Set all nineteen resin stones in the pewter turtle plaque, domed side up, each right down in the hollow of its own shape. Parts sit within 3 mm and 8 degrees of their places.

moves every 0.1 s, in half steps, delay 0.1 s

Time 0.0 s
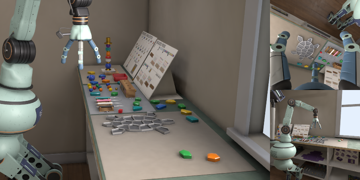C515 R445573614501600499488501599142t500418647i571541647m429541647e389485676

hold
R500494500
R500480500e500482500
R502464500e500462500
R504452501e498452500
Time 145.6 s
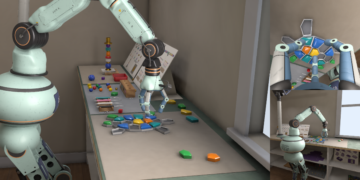C515 R517621607500600500402500479062t500461647i533519646m466520647e457501636

B501472500
B501475500
B501479500
B500483500
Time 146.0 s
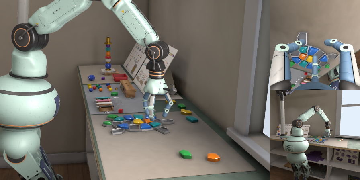C515 R520621595500600500402500479062t500461647i533519646m466520647e460501624

B500487500
B500492500
hold
hold
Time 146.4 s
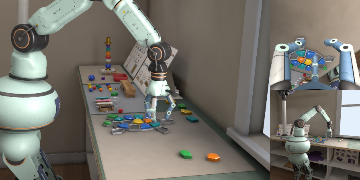C515 R521621589500600500402500479062t500461647i533519646m466520647e461501618

hold
hold
hold
hold
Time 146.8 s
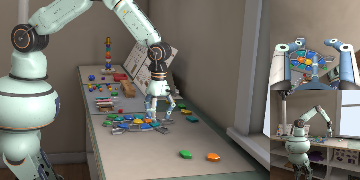C515 R521621590500600500402500479062t500461647i533519646m466520647e461501618

hold
R500500506500494500500t500501500m501499500
R504500516500484500500m501500500
R510500535500462500500
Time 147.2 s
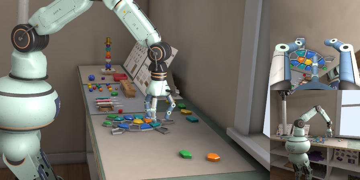C515 R521621590500600500403500478061t500461647i533519646m466519647e461501618

R513500555500440500500
R516500570500426500500
R516500576502420500500
R517500579502416500500
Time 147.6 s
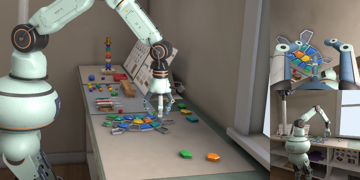C515 R524621601500600499419500441061t500462647i533519646m467520647e463501624

R519500579502416500500
R519500579500416498500
R517500579502416499500
R517498579502416500500
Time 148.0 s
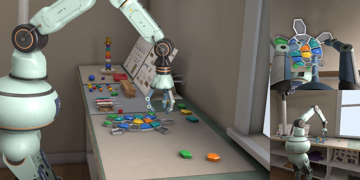C515 R528621618500600499470499405061t500462647i533519646m467520647e464500633

R517500579500414500500
R517500579500414500500
R519500579502416500500
R519500579502416500500
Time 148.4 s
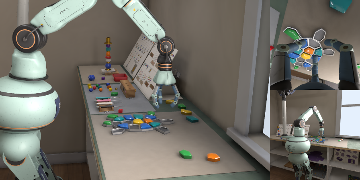C515 R532621635500600499532499405061t500462647i533519646m467520647e466501641

R518500577502416500500
R518500577502416500500
R519500579502414500500
R519500579502414500500
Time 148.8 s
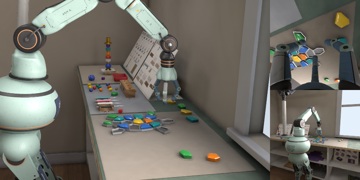C515 R536621652500600500582500443061t500462647i533519646m467520647e468504650

R518500577502416500500
R517500579502416499500
R517502579500416498500
R517506579500416500500
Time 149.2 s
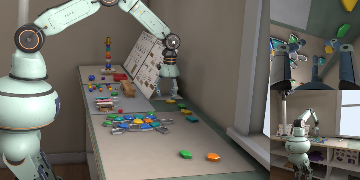C515 R540621670500600500600500504061t500462647i533519646m467520647e469508658

R519510579502414500500
R519518579502416500500
R519524579502416500500
R517528579502416499500
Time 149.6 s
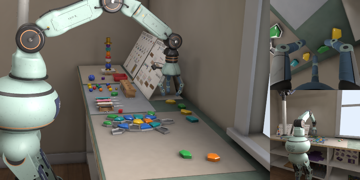C515 R544623687500600500578500562061t500462647i533519646m467520647e471516667

R516528574502420499500
R516526562500432498500
R511522548500448500500
R505514528500470500500
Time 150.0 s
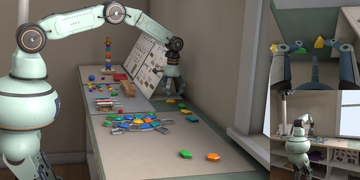C515 R547629703500600500531500595061t500462647i533519646m467520647e473529676

R503508511500488498500
hold
hold
hold
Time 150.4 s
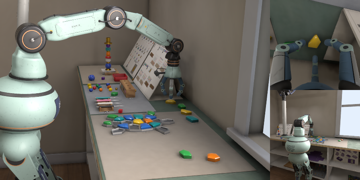C515 R548631706500600500517500599061t500462647i533519646m467520647e474533678

hold
hold
R498514500t500505500i496498500m504497500
R498528501
R498534501m504497500
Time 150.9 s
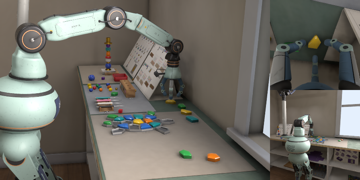C515 R548633706500600500517500599057t500464647i532518646m468519647e474534678

R500530500
R500524500t500505499i494497499m507496498
R500512500t500502500i499499500m502499500
R500506500t500499500m499500500
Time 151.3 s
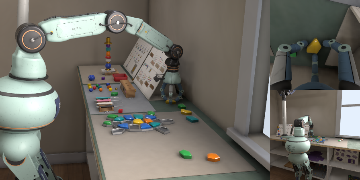C515 R548638707500600500517500599047t500469646i528516646m474515646e475538678

R500502500m497502501
Rt500498500
Rt500504500i496498500m504498500
Rt500509500i492496500
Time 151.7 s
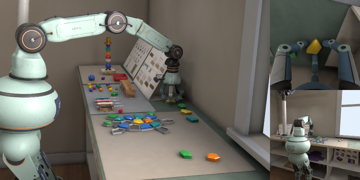C515 R548639707500600500517500598049t500467646i528516646m472516647e475538678

Rt500504500i495497500
Rt500504500i497498500m504498500
Rt500503500i497498500m504498500
Rt500501500i499499500m502499500
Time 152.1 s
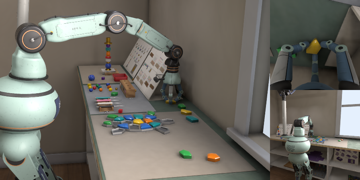C515 R548639707500600500517500598038t500474646i523513646m476514647e475538678

Rt500504499i494497498m505497498
Rt500506497i492496496m508495496
R500500500i492496497
R500494500t500507498i492496497m508495497
R500484500
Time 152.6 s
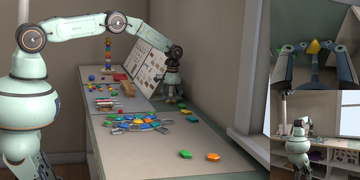C515 R548639707500600500517500598035t500475646i522512646m478513646e475538678

R500476500
R500470500
R500472500
R500480500
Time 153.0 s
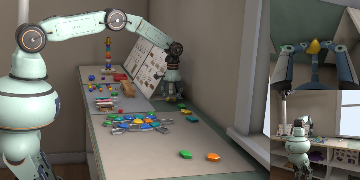C515 R548634707501600500517500598034t500475646i521512646m478513646e474535678

R500488500
hold
hold
hold
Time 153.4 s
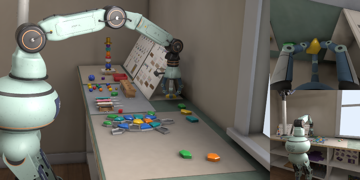C515 R548631707500600500517500598034t500475646i521512646m478513646e474533678

R496490493500502502500
R486478482500506502500
R469470459500514500500
R452468436500522500500
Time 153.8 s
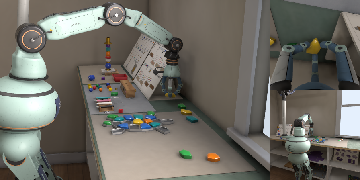C515 R546628704500600500521500598034t500475646i521512646m478513646e473530677

R438480419500528500500
R432492409500532500500
R429498406500534502500
R429500406500534502500
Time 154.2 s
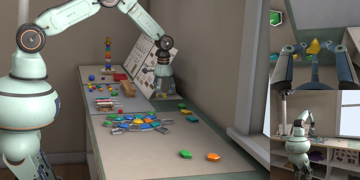C515 R533625686501600500541499591034t500475646i521512646m478513646e468510668

R428500408500534502500
R427500405500534502500
R429500406500534502500
R429500406498534501500
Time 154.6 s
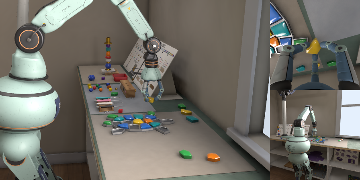C515 R517625665500600501563499578034t500475646i521512646m478513646e462497658

R429500406498534501500
R428500408500534502500
R430500408500532502500
R429500406498532501500
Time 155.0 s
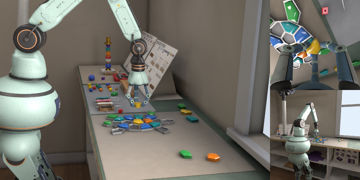C515 R501625645500600501581499559034t500475646i521512646m478513646e456489648

R432506409498532501500
R433516413500532502500
R444528426500528500500
R460534447500520500500
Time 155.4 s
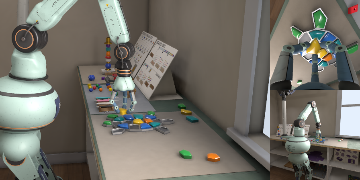C515 R487627625500600501593500538034t500475646i521512646m478513646e452485636

R478526472498510501500
R492516490
R499508498
R500502500500500500500
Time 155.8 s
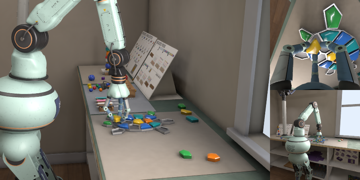C515 R483632620500600500595500531034t500475646i521512646m478513646e454488631

R500500500
hold
hold
R499502504
R498502508t500507497m508496497
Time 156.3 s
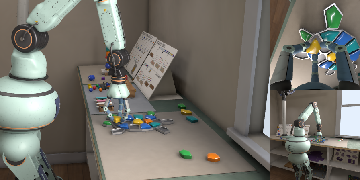C515 R483633620500600500595500531034t500475646i521512646m478513646e454488631

R499502506
R500502502
R500504500
R500506500t500504499i495497499m506497499
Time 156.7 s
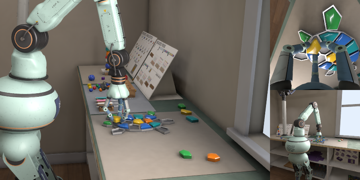C515 R482633621500600500595500531034t500476646i522512646m478514646e454489631

R500506500
R500504500t500503499i496498499m504497499
Rt500501499i498499499m501499499
Rt500499499i500500499m499500499
